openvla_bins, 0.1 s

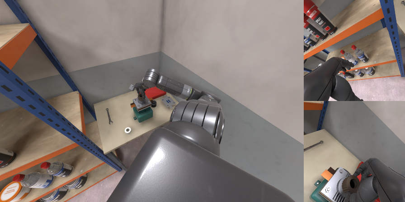R -74 -36 692, 0 68 73, -57 -60 56, 26, tips 15 18 124, 15 73 126, 6 44 67, -10 40 59, -21 40 53. L -394 438 374, 0 67 74, 80 44 -40, 96, tips 15 12 123, 21 -106 124, 4 -106 125, -13 -107 122, -28 -104 102. Base. Head -58 47. Camera 714, 0 -68 -74

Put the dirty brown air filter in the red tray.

128 125 125 128 128 128 28 128 128 128 128 128 128 128 128 128 128 128 128 128 128 128 128 128 128 128 128 128 255 128 128 128 128 128 128 128 128 128 128 128 128 128 128 128 128 128 128 128 128
